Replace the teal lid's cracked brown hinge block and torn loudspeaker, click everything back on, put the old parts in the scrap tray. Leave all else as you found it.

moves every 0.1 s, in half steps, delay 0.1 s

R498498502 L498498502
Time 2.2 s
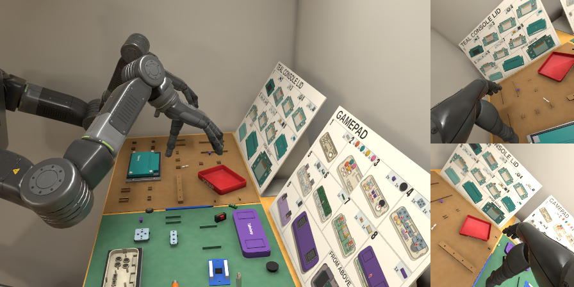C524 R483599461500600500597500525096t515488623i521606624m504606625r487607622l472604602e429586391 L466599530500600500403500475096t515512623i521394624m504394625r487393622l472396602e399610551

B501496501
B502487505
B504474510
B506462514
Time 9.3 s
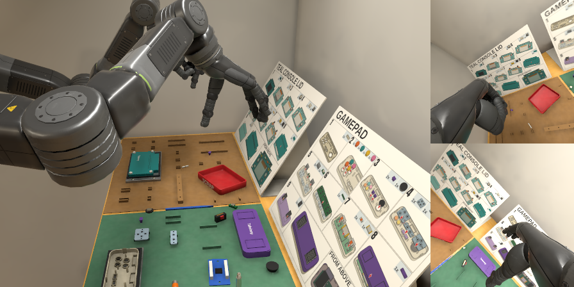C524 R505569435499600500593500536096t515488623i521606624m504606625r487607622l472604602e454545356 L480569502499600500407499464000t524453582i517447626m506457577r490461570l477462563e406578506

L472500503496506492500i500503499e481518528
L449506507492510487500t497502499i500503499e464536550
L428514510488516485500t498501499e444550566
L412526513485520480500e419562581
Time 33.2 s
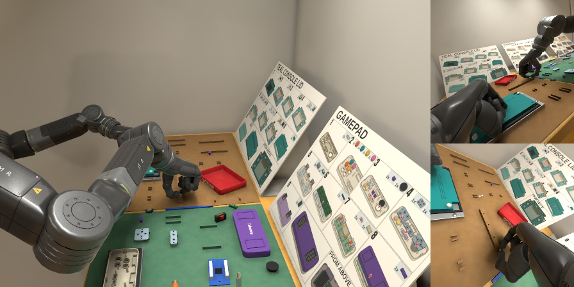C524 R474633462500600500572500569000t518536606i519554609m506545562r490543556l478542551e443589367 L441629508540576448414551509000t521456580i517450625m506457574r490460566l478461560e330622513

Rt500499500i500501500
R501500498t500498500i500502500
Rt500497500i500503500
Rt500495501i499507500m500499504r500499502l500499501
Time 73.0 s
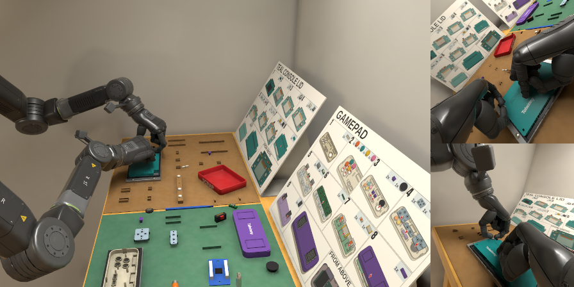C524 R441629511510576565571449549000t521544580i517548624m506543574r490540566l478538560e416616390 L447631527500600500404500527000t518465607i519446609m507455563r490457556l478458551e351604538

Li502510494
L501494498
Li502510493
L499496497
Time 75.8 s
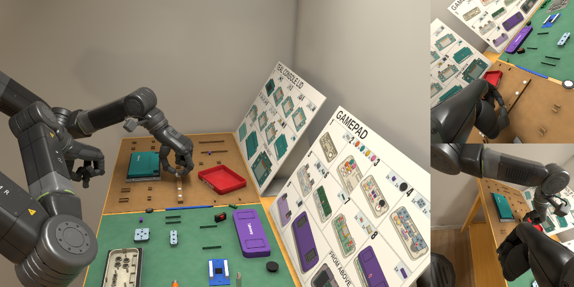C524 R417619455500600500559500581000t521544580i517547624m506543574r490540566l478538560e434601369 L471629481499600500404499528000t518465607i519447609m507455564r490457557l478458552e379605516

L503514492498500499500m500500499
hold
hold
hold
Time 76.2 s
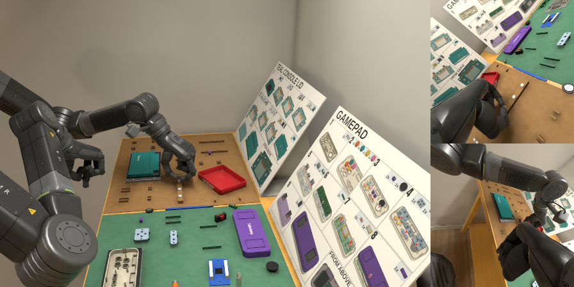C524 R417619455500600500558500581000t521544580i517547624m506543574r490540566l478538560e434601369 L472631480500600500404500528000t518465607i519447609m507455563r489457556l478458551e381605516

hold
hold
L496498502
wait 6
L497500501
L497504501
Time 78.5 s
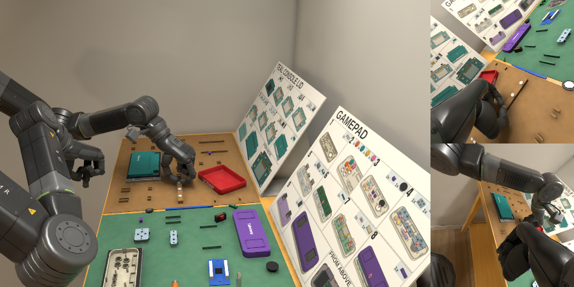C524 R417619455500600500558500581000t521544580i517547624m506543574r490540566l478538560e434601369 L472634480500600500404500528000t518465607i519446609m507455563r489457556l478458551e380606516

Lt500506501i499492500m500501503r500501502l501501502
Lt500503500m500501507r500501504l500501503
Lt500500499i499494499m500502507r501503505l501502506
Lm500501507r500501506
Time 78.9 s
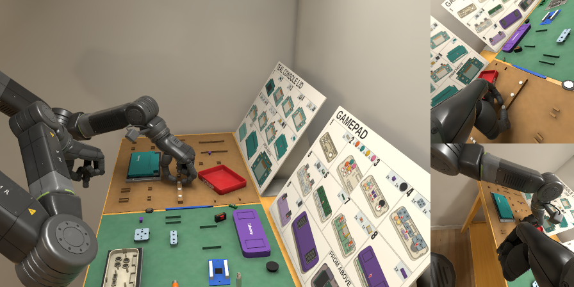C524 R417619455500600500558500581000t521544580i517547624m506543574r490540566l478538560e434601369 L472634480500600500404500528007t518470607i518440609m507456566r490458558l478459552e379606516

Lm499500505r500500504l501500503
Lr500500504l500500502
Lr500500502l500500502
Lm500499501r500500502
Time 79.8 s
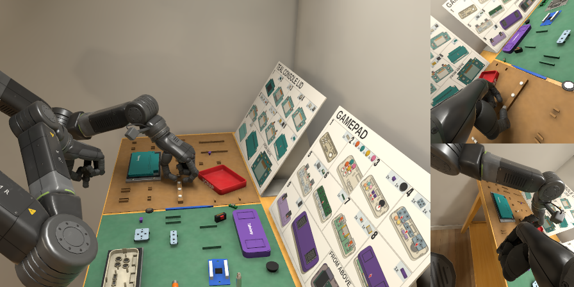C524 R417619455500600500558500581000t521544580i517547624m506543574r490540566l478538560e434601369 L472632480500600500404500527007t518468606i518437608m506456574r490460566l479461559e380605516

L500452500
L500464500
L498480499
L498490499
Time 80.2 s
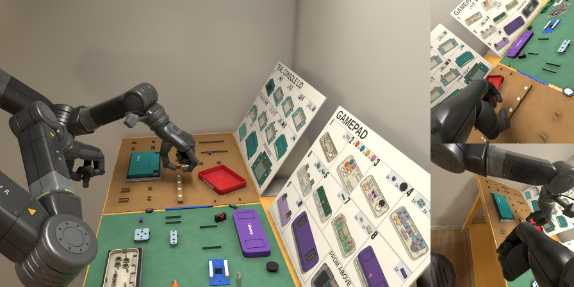C524 R417619455500600500558500581000t521544580i517547624m506543574r490540566l478538560e434601369 L472625480500600500404500527007t518468606i518437608m506456574r490460566l479460559e382603517

hold
hold
hold
Lt500503505i500497505m500500505
Lt500515514i499484515m499495523
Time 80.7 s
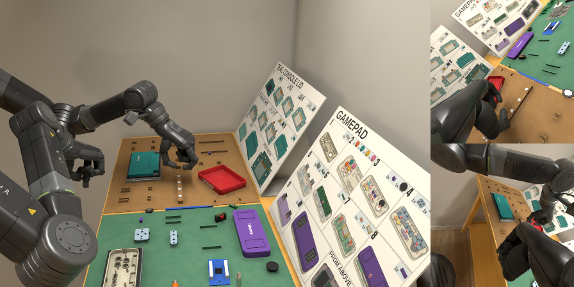C524 R417619455500600500558500581000t521544580i517547624m506543574r490540566l478538560e434601369 L472623480500600500404500527007t518468606i518437608m506456574r490460566l479460559e383602517

Lt501530518i500469517m498472544
Lt499538512i505466511m498449545
Lt499529504i504475502m499444528
Lt497516499i506488499m502464508
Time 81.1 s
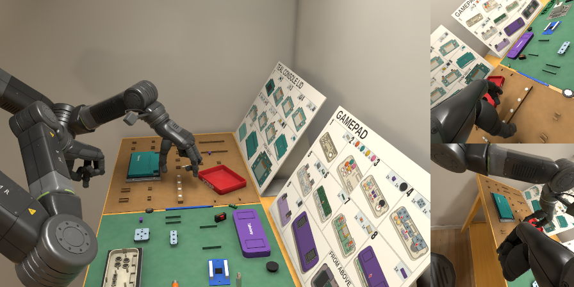C524 R417619455500600500558500581000t521544580i517547624m506543574r490540566l478538560e434601369 L472623480500600500404500527075t518502625i519402626m504422623r490460566l479460559e383602517

Lt498506499i503495499m502482500
hold
Lm501496500
L496498502t500498501i500504501m501503500
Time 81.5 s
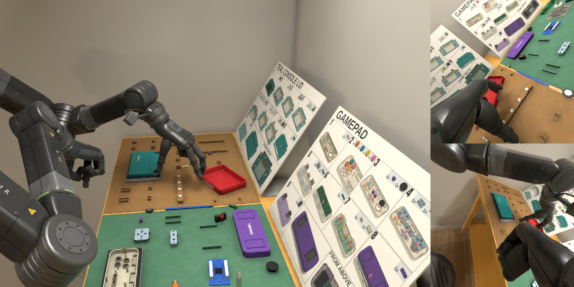C524 R417619455500600500558500581000t521544580i517547624m506543574r490540566l478538560e434601369 L472623480500600500404500527096t515512623i523395624m506394625r490460566l479460559e383602517

L488498511500496500500t500494501i500506501m500505500
L474498524502490501500
L455498542501482503500t500498501m500501500
L439498558501476503500t500493502i500503501m500503500r500500499l500500499
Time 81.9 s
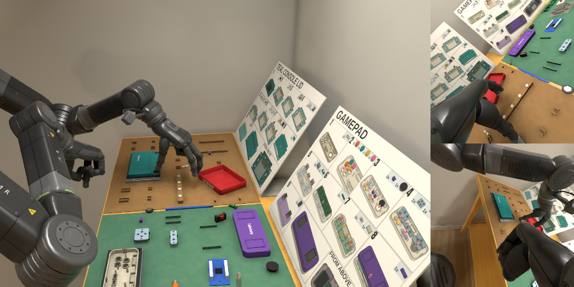C524 R417619455500600500558500581000t521544580i517547624m506543574r490540566l478538560e434601369 L469623483499600500403499523093t515507624i523401625m506399625r490460566l479460559e381603518

L425500572501472503500t499500500i500499500m500501500r500500501l500501500
L419500578501470503500t500497501i500502500m500502500r500501500
L420502579499470504500t500492502i500505501m500505501r500500498l500500498
L428504572499472504500t500485502i500508501m500508500r500500497l501500497
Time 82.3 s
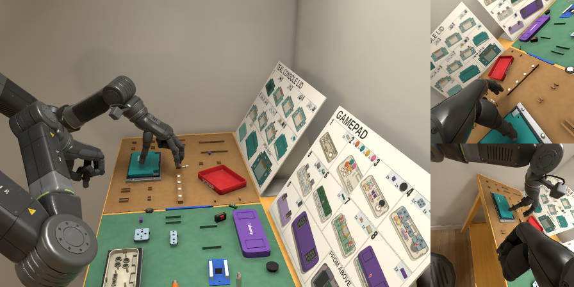C524 R417619455500600500558500581000t521544580i517547624m506543574r490540566l478538560e434601369 L455623497498600500400498504088t515504625i523402626m506400625r490460566l479461559e368607526

L438506560501476503500t500504499i500497500m500499500r500500501l500500501
L453508545501482503500r500500502l500500502
L473512525501488503500i500494499l500500502
L489516509
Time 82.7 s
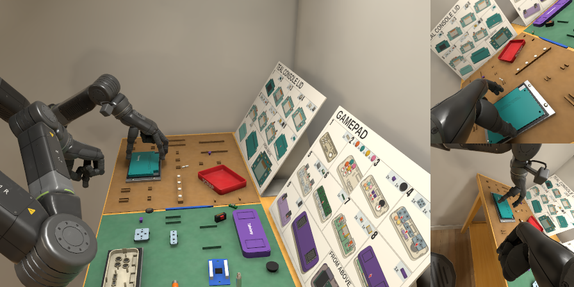C524 R416619455500600500558500581000t521544580i517547624m506543574r490540566l478538560e434601369 L444625508496600499401496490088t515504625i523401626m506401626r490460566l479461559e355608531

L497512501
hold
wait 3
L501498498
L502498497
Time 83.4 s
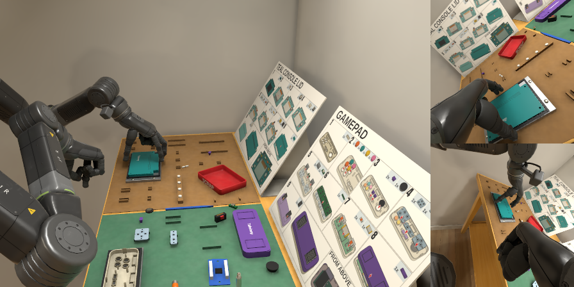C524 R416619455500600500558500581000t521544580i517547624m506543574r490540566l478538560e434601369 L443627509496600499401496488091t515506625i523401626m506400626r490460566l479461559e353609532

hold
hold
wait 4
L498506499
L498510499
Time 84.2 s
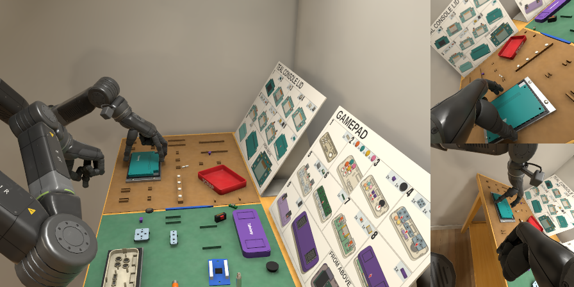C524 R417619455500600500558500581000t521544580i517547624m506543574r490540566l478538560e434601369 L443627509496600499401496488091t515506625i523401626m506400626r490460566l479461559e354609531

L498514499502502501500
L498510499
L498508499
L498502499
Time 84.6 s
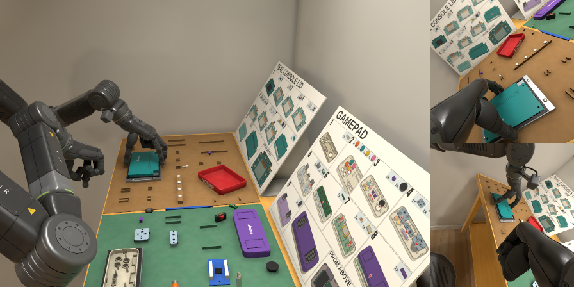C524 R416619455500600500558500581000t521544580i517547624m506543574r490540566l478538560e434601369 L443629509495600500401495489091t515506625i523400626m506400626r490460566l479461559e353609531

hold
Lt500499500i500499500m500499500
Lt500497500
Lt500497500
Lt500497500
Lt500497500
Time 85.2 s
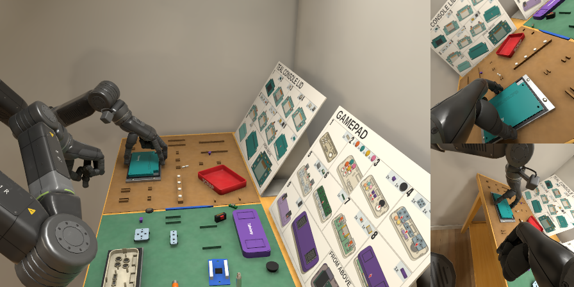C524 R417619455500600500558500581000t521544580i517547624m506543574r490540566l478538560e434601369 L443630509495600500401495489090t515503625i523399625m506399625r490460566l479461559e352609531

Lt500497500
Lt500499500i500501500m500501500
Lt500497501i500503501m500503500r500500498l500499498
Lr500500497l501500497
Lt500496500i500504500m500503500r500500497l501500497
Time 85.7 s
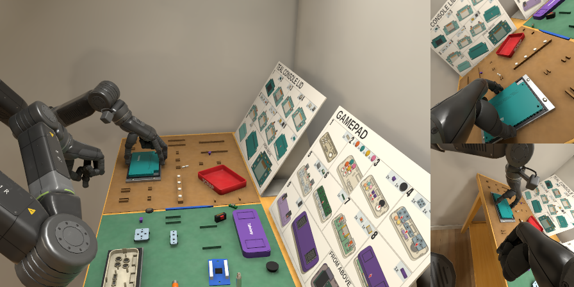C524 R417619455500600500558500581000t521544580i517547624m506543574r490540566l478538560e434601369 L443630509495600500401495489087t515501625i523399625m506399625r490460566l479461559e353609531

Lt500497500i500503500m500503500r500500497l501500498
Lr500500497l500500498
L498496499t500497500i500503500m500503500l500499498
L498494499t500496500i500503501r500499498
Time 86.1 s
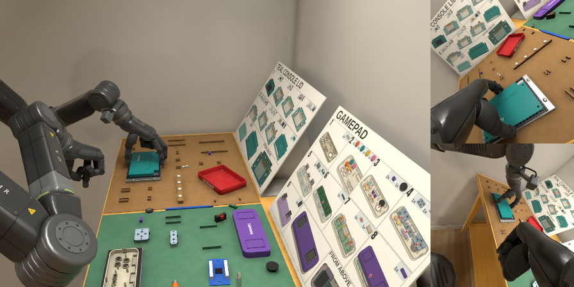C524 R417619455500600500558500581000t521544580i517547624m506543574r490540566l478538560e434601369 L443630509495600500401495489085t515500625i524400625m506400625r490460562l479461556e353609531

Lm500503500l500499499
L500496500t500496500i500504500m500504500r500499499
Li500504500r500499499
Lt500496500
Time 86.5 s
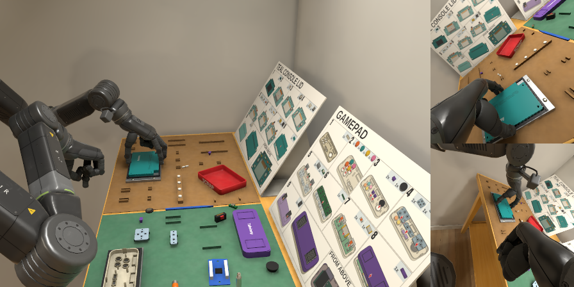C524 R416619455500600500558500581000t521544580i517547624m506543574r490540566l478538560e434601369 L443629509495600500401495489081t515498625i524402626m506402625r490459560l479460554e353609531

Lt500495500i500503500m500503500
hold
L499496497i500504500m500504500
hold
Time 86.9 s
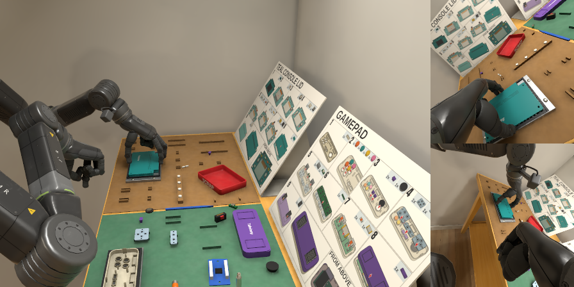C524 R416619455500600500558500581000t521544580i517547624m506543574r490540566l478538560e434601369 L443629509495600500401495489078t515497625i524404625m506404625r490458559l479459554e353609531

L498494499t500497500
Li500503500m500502500r500500501
Lt500501500i500501500m500501500l500500501
L498496499t500507500i500496500m500496500r500500502l501501502
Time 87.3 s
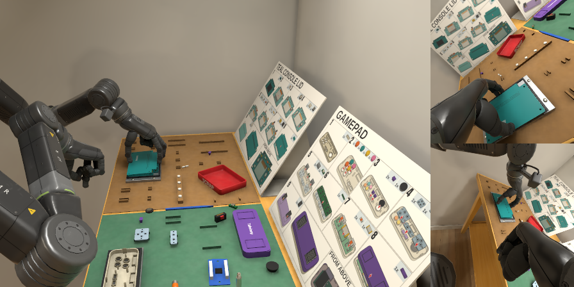C524 R417619455500600500558500581000t521544580i517547624m506543574r490540566l478538560e434601369 L443628509495600500401495489071t515493625i524408625m506407625r490459560l479459554e353609531

Lt500512500i500492500m500493500l500501504
Lt500512499i500493500m500493500r500500502l500500503
Lr500500502l500500503
Lt500503500
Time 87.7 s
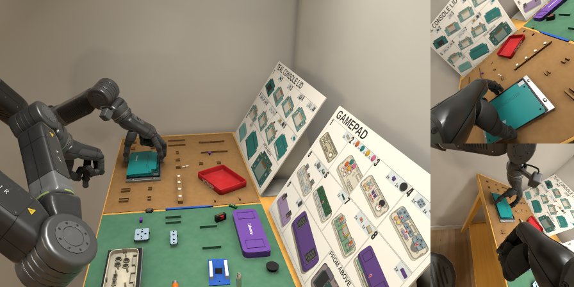C524 R416619455500600500558500581000t521544580i517547624m506543574r490540566l478538560e434601369 L443628509495600500401495489090t515505624i524400625m506401625r490459562l478460558e353609531

Lr500500502
hold
Lt500499500r500500502l500501501
hold
Lr500501501
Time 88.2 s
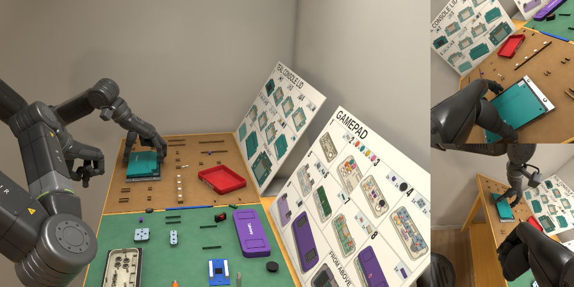C524 R417619455500600500558500581000t521544580i517547624m506543574r490540566l478538560e434601369 L443628509495600500401495489092t515507625i524400625m506400625r490459564l479461559e353609531

hold
Lr500501501
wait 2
L494498498501498488500
L489498498502498479500
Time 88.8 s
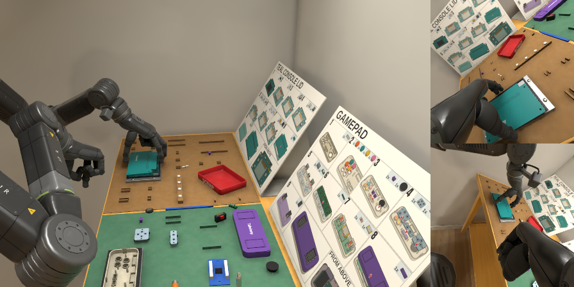C524 R417619455500600500558500581000t521544580i517547624m506543574r490540566l478538560e434601369 L443628509495600500401495489092t515507624i524400625m506400625r490460566l478461560e353609531

L489504498
L496506499500500493500
L499508497
L500510500
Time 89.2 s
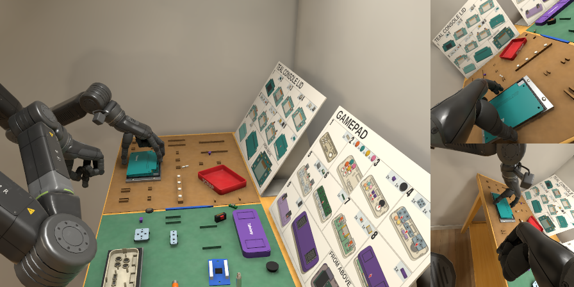C524 R416619455500600500558500581000t521544580i517547624m506543574r490540566l478538560e434601369 L441629508505600500401505488092t515507624i524400625m506400625r490460566l478461560e347610531

hold
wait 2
Lt500495500i500506500m500506500
hold
Lt500495500i500505500
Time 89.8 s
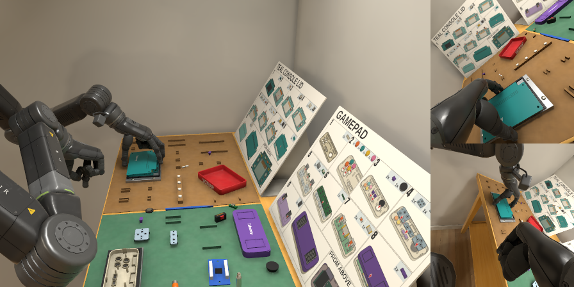C524 R416619455500600500558500581000t521544580i517547624m506543574r490540566l478538560e434601369 L442630508505600500401505488090t515506624i524401625m506401625r490460566l478461560e346611531

Lt500496500i500499500m500501500
Lt500496501i500503501m500503501r500500499
Lt500492501i500505501m500505500r500500497l501499498
Lt500489501i500508501m500507500
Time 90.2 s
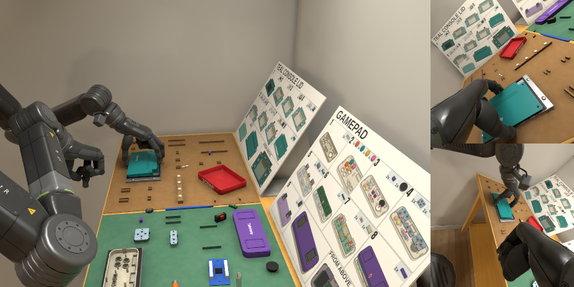C524 R416619455500600500558500581000t521544580i517547624m506543574r490540566l478538560e434601369 L442630508505600500401505488084t515501625i524404625m506402625r491460566l478461560e346611531

Lm500508500r500500497l501499497
L499498497r500500497l501500497
L499496497t501490501
L499490497r499500497l500500498
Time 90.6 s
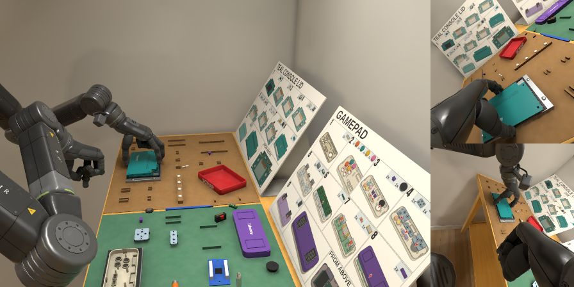C524 R417619455500600500558500581000t521544580i517547624m506543574r490540566l478538560e434601369 L442630508505600500401505488082t515500625i524405625m506402625r491460562l479460556e346611531

L498486499m500508500r499500497l500500498
L500482500t501489501i499507501l500500498
L500480500r500499497l500499498
L500482500
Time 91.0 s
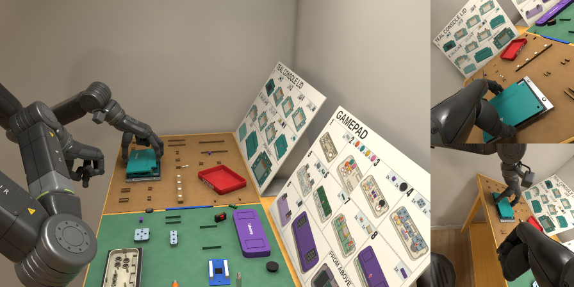C524 R416619455500600500558500581000t521544580i517547624m506543574r490540566l478538560e434601369 L442627508505600500401505488080t515500625i524406626m506405625r490460559l479460554e347610531

hold
Lr500499499l500499498
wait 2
Lr500499499
hold
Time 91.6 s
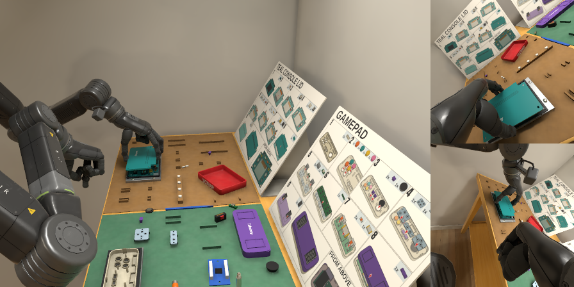C524 R416619455500600500558500581000t521544580i517547624m506543574r490540566l478538560e434601369 L442626508505600500401505488080t515500625i524406626m506405625r490458556l478459551e348610532

hold
L508492506t500483501i499510501m500508500r499499500
L519486515t500480500i499511500m500509499
L538482533t501479500
L553486547501500503500m500509500
L567490562499500504500
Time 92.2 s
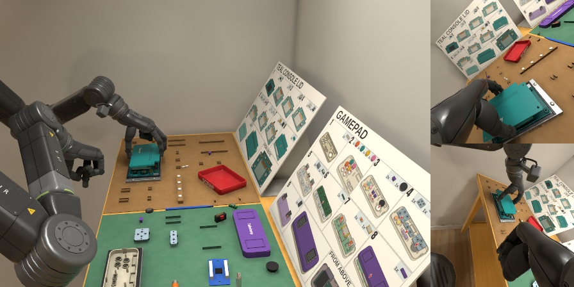C524 R416619455500600500558500581000t521544580i517547624m506543574r490540566l478538560e434601369 L445624512505600500401505488079t515500625i524406625m506406625r490457556l478458551e351608533

L575494567
L579498572499500502500
L579504572501500503500
L574508566
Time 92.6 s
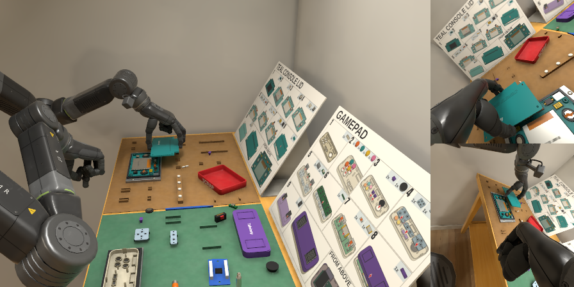C524 R417619455500600500559500581000t521544580i517547624m506543574r490540566l478538560e434601369 L459623525502600500401502488079t515499625i524406625m506405625r489457556l478459551e362603534

L566514559500498500500
L553520547500498500500
L537526535
L521528519
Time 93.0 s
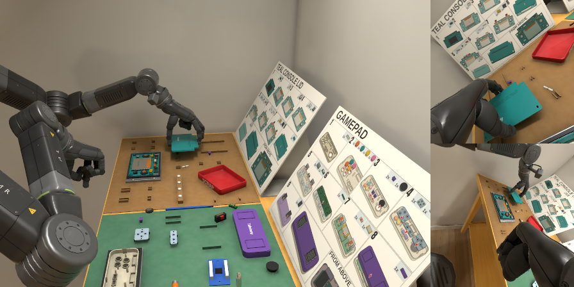C524 R417619455500600500559500581000t521544580i517547624m506543574r490540566l478538560e434601369 L472626537500600499401500488079t515499625i524406625m506405625r489457556l478459551e373597534

L507524507
L500514500
L497508498
hold
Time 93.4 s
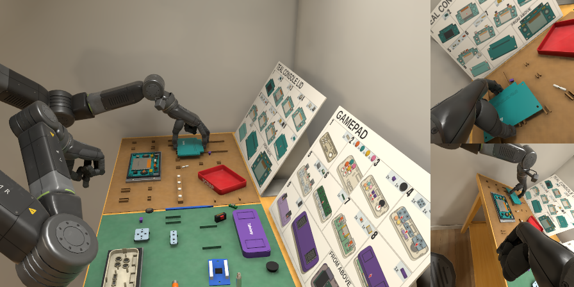C524 R417619455500600500558500581000t521544580i517547624m506543574r490540566l478538560e434601369 L475631539500600499401500488079t515499625i524406625m506405625r489457556l478459551e375597532

L498500499
hold
hold
hold
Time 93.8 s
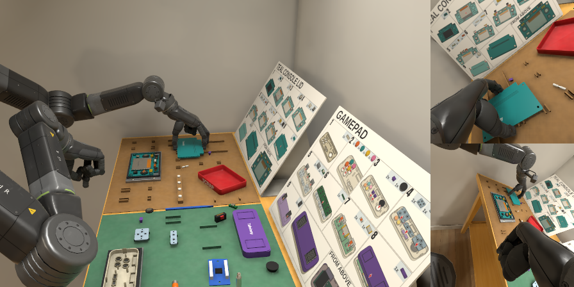C524 R417619455500600500558500581000t521544580i517547624m506543574r490540566l478538560e434601369 L475632539500600499401500488079t515499625i524406625m506405625r489457556l478459551e374597532

hold
hold
L497498498
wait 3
Lt500490501i500506501m500505500
Lt499500500i500501500m500501500
Lt500501500i500499500m500499500
Lt500501500i500498500m500498500
Lt500501500i500497500m500497500
Lt500502500i500497500m500497500
Lt500506500i500494500m500493500r500501502l500501503
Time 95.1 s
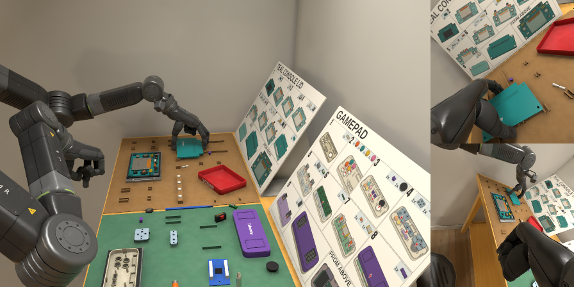C524 R417619455500600500558500581000t521544580i517547624m506543574r490540566l478538560e434601369 L475632539500600499401500488084t515502625i524403625m506403625r489457556l478459551e374597532

Lm500492500r500502506
Lm500493500r500501505l501502506
Lt500501500m500497500
L498494499t500501500m500501500r500500502l500500503
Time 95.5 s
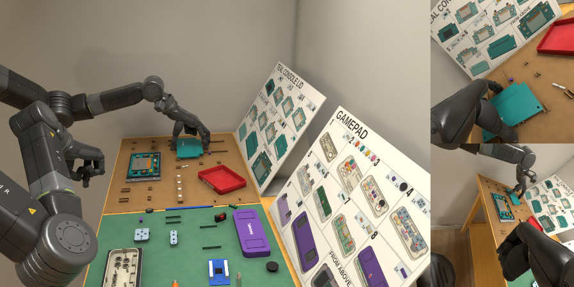C524 R417619455500600500558500581000t521544580i517547624m506543574r490540566l478538560e434601369 L475632539500600499401500488096t515508624i524397625m506395625r490459561l478460555e374597532

L498488499m500502500r500500502l500500502
L498480499m500503500
L498472499r500500502l501500502
L498468499
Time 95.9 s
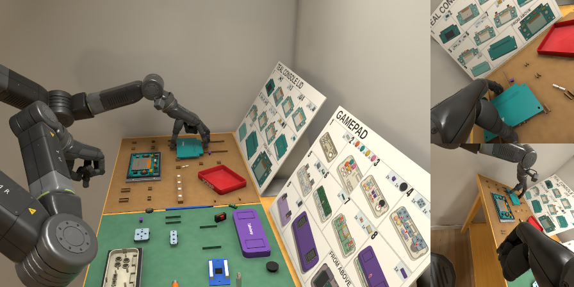C524 R417619455500600500558500581000t521544580i517547624m506543574r490540566l478538560e434601369 L475630539500600499401500488096t515509624i524397625m506397625r490459563l478461558e374597533

L499464497r500500502l501500501
L499472497r500501501
hold
Lr500501501
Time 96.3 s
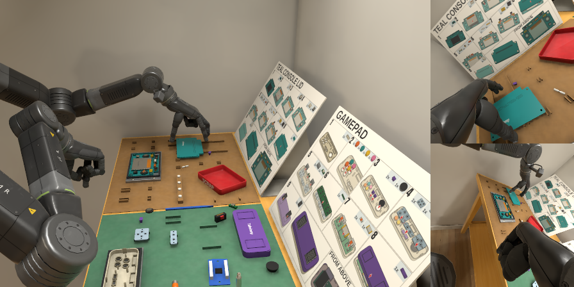C524 R417619455500600500558500581000t521544580i517547624m506543574r490540566l478538560e434601369 L475625539500600500401500488096t515509624i524397625m506398625r490459565l479461559e375595534

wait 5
Li499500500m500501500
Lt500501500i497499500m499515499
Lt500502499i494498499m498543485
Lt500503499i493498499m500555461
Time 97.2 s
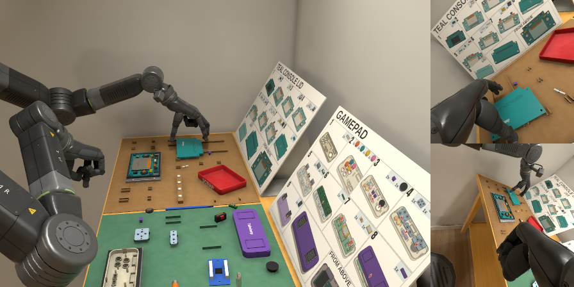C524 R417619455500600500558500581000t521544580i517547624m506543574r490540566l478538560e434601369 L475625539500600499401500488093t515509624i522396625m506406625r490460566l479461559e375595534

Li494499499m501541453
Lm502517465
Lm501503484
hold
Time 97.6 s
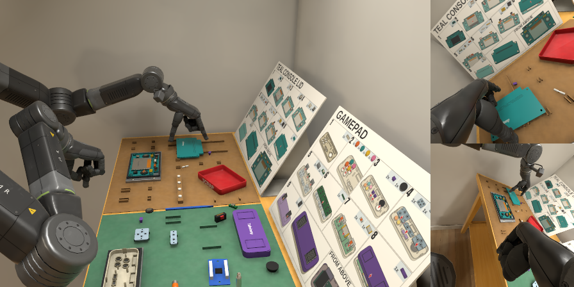C524 R417619455500600500558500581000t521544580i517547624m506543574r490540566l478538560e434601369 L475625539500600499401500488071t515511623i515396624m506456579r490460566l479461559e375595534

hold
Lm500500499
hold
R500498500 L495496497t500493501i500503501
R507498512506502499500 L485492487t500487501i500509501
R514498526511504498500 L469488474t501485500i500512501
R525500546518506498500 L447488457t500488495i500510500
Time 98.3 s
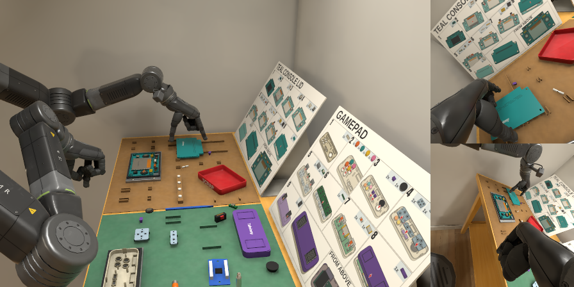C524 R417619456500600501559499581000t521544580i517547624m506543574r490540566l478538560e434601369 L474624539500600499401500488063t515505624i515400626m506456574r490460566l479461559e374596534

R533500563524508500500 L428492442502502501500t500489488
R542502577532508500500 L416500434t501489484i500506491
R547504584536510497500 L419508434t501490487i500510484
R551504589537510496500 L430514443t501489492i501510483
